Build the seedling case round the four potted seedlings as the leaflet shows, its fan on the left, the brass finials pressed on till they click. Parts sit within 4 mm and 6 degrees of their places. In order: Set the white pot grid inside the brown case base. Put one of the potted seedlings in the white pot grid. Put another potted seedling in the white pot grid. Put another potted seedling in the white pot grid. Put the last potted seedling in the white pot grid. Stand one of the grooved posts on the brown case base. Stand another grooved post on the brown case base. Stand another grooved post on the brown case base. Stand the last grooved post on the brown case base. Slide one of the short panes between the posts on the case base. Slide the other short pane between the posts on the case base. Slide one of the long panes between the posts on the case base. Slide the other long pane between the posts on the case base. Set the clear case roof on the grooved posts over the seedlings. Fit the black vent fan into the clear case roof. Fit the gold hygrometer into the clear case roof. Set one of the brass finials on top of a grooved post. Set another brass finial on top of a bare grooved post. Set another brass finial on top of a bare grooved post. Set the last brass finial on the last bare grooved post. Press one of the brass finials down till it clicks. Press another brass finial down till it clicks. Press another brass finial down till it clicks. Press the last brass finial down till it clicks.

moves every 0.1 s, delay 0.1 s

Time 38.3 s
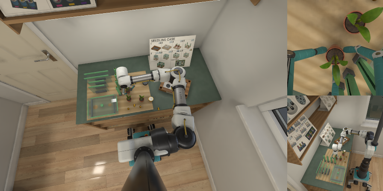C570 R462744353500600500401500485044t500472700i524514700m476514699e553664343

Rt500504499
Rt500506499i493496499m507496499
hold
Ri494496499
hold
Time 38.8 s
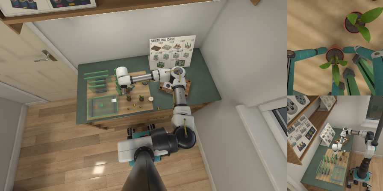C570 R462744353500600500401500485042t500472699i523513699m477514699e553664343

hold
R500488499e503492500
R500475499e502484501
R500457499e505475501
R503448498e507472501
R512451498500499500500
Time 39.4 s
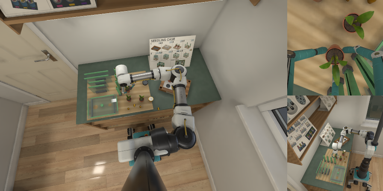C570 R463737353500600500401500485042t500472699i523513699m477514699e554661344

R523463498i493497498
R530477497500498500500
R535489496500498500500
R545495496500497499500
R556498496500496499500
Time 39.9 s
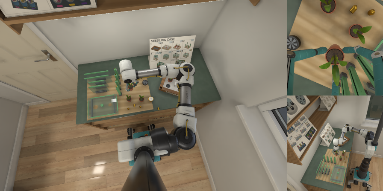C570 R473725352499600501402499483042t500472699i523513699m476514699e563654343

R565499497499495499500e562499482
R570500498499495499500e566499477
R571500500500496499500e567499472
R571500501500496499500e566500468
R571499502500495499500e564500464
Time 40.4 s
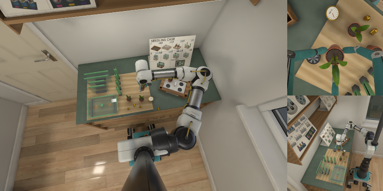C570 R499725352500600500403500477042t500472699i523513699m476514699e586653336

R571499504500495499500e560501461
R571499506500495499500e557501458
R571499507500495499500e553501456
R571500509500495499500e550500454
R571499511500495499500
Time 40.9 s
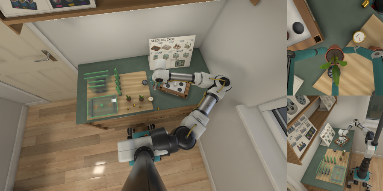C569 R528725355500600500405500470042t500472699i523513699m476514699e610653321

R571499513500496499500
R570499514500496499500
R570499516500495500500
R569499518500495500500
R569499519500495499500
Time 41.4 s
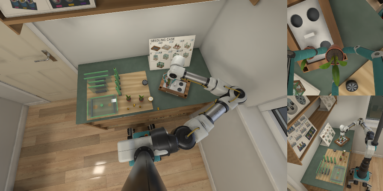C569 R556725361500600500407500464042t500472699i523513699m476514699e625654304

R568500520500496499500
R567500521500496499500
R563502521
R551512518500497499500
R536523513e504501493
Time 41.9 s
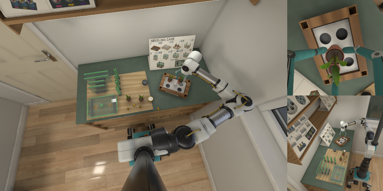C569 R582726370500600499409500459042t500472699i523513699m476514699e631654293

R520531507
R508531503
R502522500m507497498
R499512499501500500500
hold
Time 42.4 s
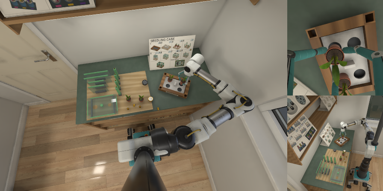C569 R590737373500600499410500457042t500472699i523513699m476514699e632655292

R499500498501500500500
hold
hold
R499499499
R499500499
R499502499
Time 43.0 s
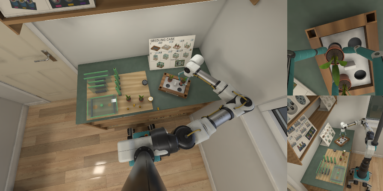C569 R590738373500600500410500457042t500472699i523513699m477514699e632656291

R499503499
R499504499
R499505499
R499505498
R499505498
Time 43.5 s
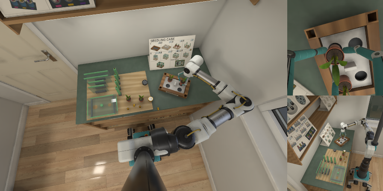C569 R590740373500600500410500457042t500472699i523513699m477514699e632656292

R499505499
R500505499
R499505499
R499505499
R499505499
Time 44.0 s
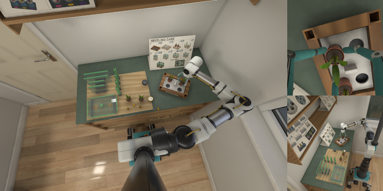C569 R590742373500600500410500457042t500472699i523513699m477514699e632657292

R499505499
R499504499
hold
hold
hold
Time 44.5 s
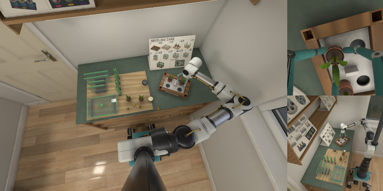C569 R590745373500600500410500457042t500472699i523513699m477514699e631657292

hold
hold
R499499498
R500500498
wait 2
Rt500502500i497498499m504498499
Rt500499500i501500500m501500500
Rm499500500
Rt500498500i501501500m499501500
R499499499t500498500i502501500m498501500
Rt500497500i503502500m498501500
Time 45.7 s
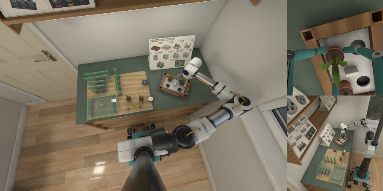C569 R590745373500600500410500457045t500470699i524514699m475515699e632657292

Rt500496500i505503500m496502500
Rm496502500
Rt500498500i503502500
Rt500499500
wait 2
R499487499t500498500i502501500m498501500
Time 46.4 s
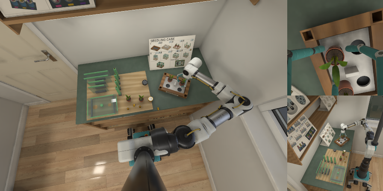C569 R590745373500600500410500457056t500466699i530517699m470517699e632657292

R499473499
R499454499m499501500
R498442498
R493440496
R488447494
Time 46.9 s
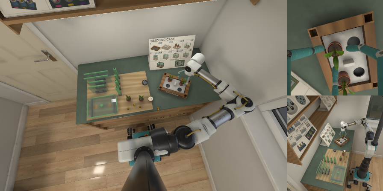C569 R589731373500600500410500457060t500464699i531518699m469518699e632655291

R481463492
R474478491
R462489487
R451493484e494496512
R440495481e490496518
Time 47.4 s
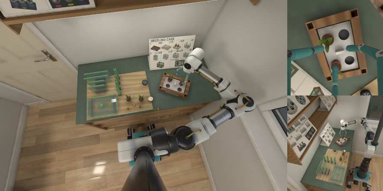C569 R578720369500600500410501457060t500464699i531518699m469518699e630653294

R434495478500501500500e488496521
R431496477e484497526
R430496476
R430496476
R430495476
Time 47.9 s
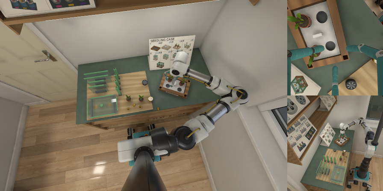C569 R551719361501600501409501458060t500464699i531518699m469518699e623652305

R430495477
R430495477e468496536
R429495476499501501500e464495537
R429495476e460494537
R430496476e454494537
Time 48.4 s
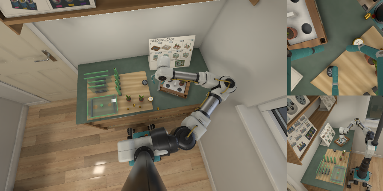C569 R526717352501600500409501459060t500464699i531518699m469518699e613650318

R430496476
R430496476
R430496476
R430495476
R430495476
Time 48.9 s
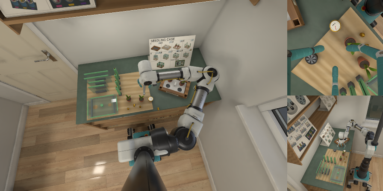C570 R499716343501600500409500459060t500464699i531518699m469518699e591648333

R432495477500501501500e438493521
R435496478e439493517
R445497482e451494512
R457500484e459499508
R467508488e470505505
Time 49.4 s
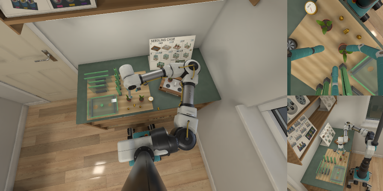C569 R474715335500600500408500460060t500464699i531518699m469518699e567646342

R474518490e475513504
R483528493
R490531496500500500500
R496522499
hold
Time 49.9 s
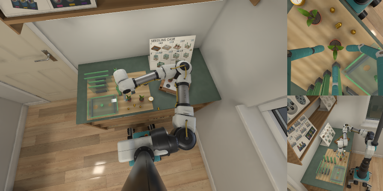C570 R466723332500600499408500460060t500464699i531518699m469518699e557650344

R499504498
hold
hold
hold
R500507499
R500516499
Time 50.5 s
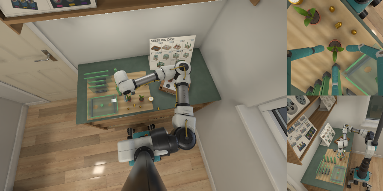C569 R466725332500600500408500460060t500464699i531518699m469518699e557652344

R500526499501500500500
R499532499
R499535499
R499535498
R499530499
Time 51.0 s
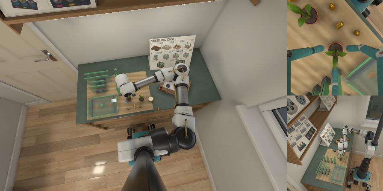C569 R466735332500600500408500460060t500464699i531518699m469518699e557658344

R499524498
R499514498
R499507498
hold
hold
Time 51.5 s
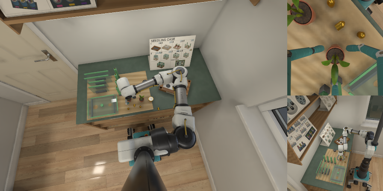C569 R466744332500600500408500460060t500464699i531518699m469518699e556664343

hold
Rt500502500i498499500m502499500
Rt500508500i493496500m507496500
Rt500511500i490494500m510494500
Rt500501500i498499500m502499500
Rt500505499i493496498m507496498
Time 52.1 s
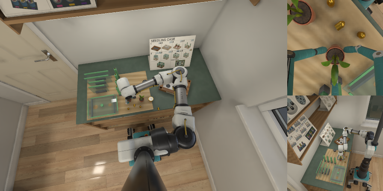C569 R466745332500600500408500460044t500472699i525514699m476514699e556664343

Ri494496498
Rt500506499i493496499
hold
Rm506496499
hold
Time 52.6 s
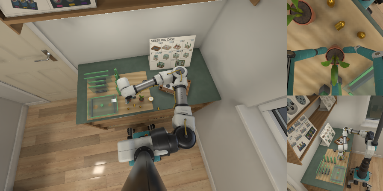C569 R466745332500600500408500460042t500473699i523514699m477514699e556664343

hold
R499487499
R499473499e501483501
R500455500e505471502
R502445501
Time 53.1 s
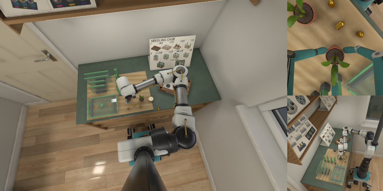C570 R466740332500600500408500460042t500472699i524514699m477514699e556662344

R509449506
R517460512
R525475518
R532484523
R542488529
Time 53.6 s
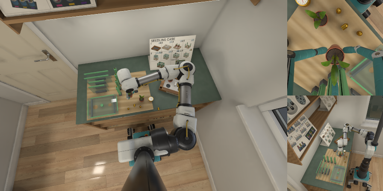C569 R473723338500600501408500460042t500472699i524514699m477514699e565650343

R552489533500499499500
R560491536
R564492536e557497479
R566494534e559498475
R567496531e555498473
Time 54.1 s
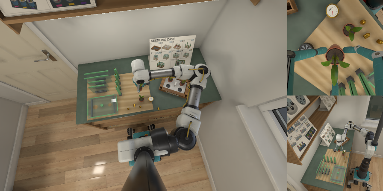C570 R494720350500600500409500459042t500472699i523514699m477514699e582650338

R569498527500499499500e555502470
R570501525e552503468
R571502522e551503465
R571504520
R572506516
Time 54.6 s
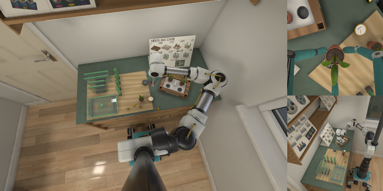C570 R521721362500600500409500458042t500472699i523514699m477514699e603650326

R573508513m506498498
R572510510500499499500
R569512507
R556521505
R540530502
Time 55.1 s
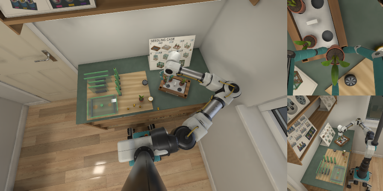C569 R550725368500600500410500457042t500473699i524514699m477514699e619653311

R522536501
R509535500e504510494
R502524499i493497498m505496499e502506497
R500513498e501501499
Re501499499
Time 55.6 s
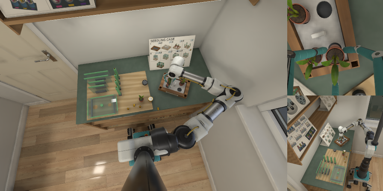C570 R557738368501600500410501457042t500473699i523514699m477514699e623657306

hold
R499498499
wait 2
R498500499
R498501500i495496498m507498499
R498503499
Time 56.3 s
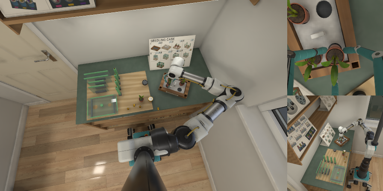C569 R557738368501600500410501457042t500473699i523514699m476514699e623656306

R499504499
R499505499
R499505499
R499506499
R499505499i493497499m505496499
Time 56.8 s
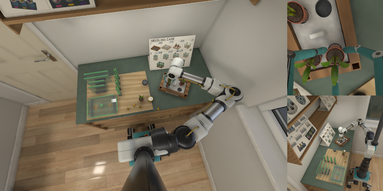C569 R557741368501600500410501457042t500473699i524514699m477514699e623657306

R499505499
R499505499
R499505499
R500506499
R500505499
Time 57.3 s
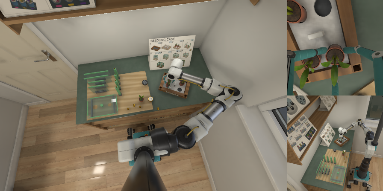C569 R557743368501600500410501457042t500473699i523514699m477514699e623658306

R499504498
R499502499
hold
hold
Rt500502500i497498499m503499499
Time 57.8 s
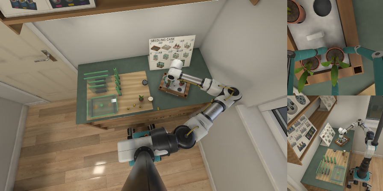C569 R557745368501600500410501457042t500473699i523514699m477514699e623659306

Rt500501500i499500500m499500500
Rt500499500i501501500
Rt500498500i501501500m498501500
Rt500498500i502501500m498501500
Rt500497500i502501500m497502500
Rt500496500i505502500m495503500
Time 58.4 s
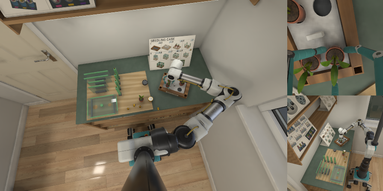C569 R557745368501600500410501457047t500470699i525515699m474515699e623659306

Rt500496500
hold
hold
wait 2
R499486498t500498500i502501500m499501500
R499472498
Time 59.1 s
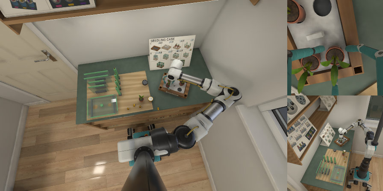C569 R557745368501600500410501457057t500465699i530517699m470518699e623658306

R499453499
R499442498
R496441497
R492448494500501500500
R485464490
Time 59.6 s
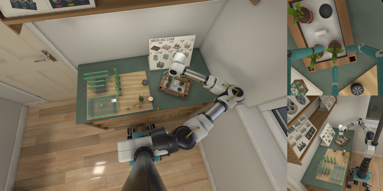C569 R557727368501600500410501457060t500464699i531518699m469518699e624654305

R477478486499502500500
R464488479499503500500e492493511
R452492473500504500500
R442493467500505500500
R437493464500506500500
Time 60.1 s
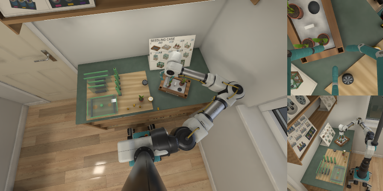C569 R545718361501600500408501461060t500464699i531518699m469518699e621650309

R435493462500506500500
R434493462500506501500
R434493462500506501500e465493531
R434492462499506501500e460490532
R435492462499506501500
